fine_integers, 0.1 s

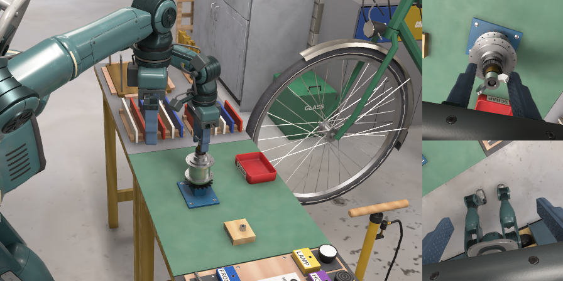R 402 -109 416, 0 0 -100, 0 -100 0, 110. L 519 218 172, 1 -1 -100, -33 95 -1, 42. Base. Camera 430 -971 904, 8 85 -52, 100 -6 7
40221,-10865,41582,-31410,45,6,11000,51940,21799,17161,-5189,30940,-168,4177,0,0,0

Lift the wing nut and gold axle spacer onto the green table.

40193,-10888,41560,-31408,46,5,11000,51947,21812,16953,-5195,30926,-157,4177,-18,-4,1
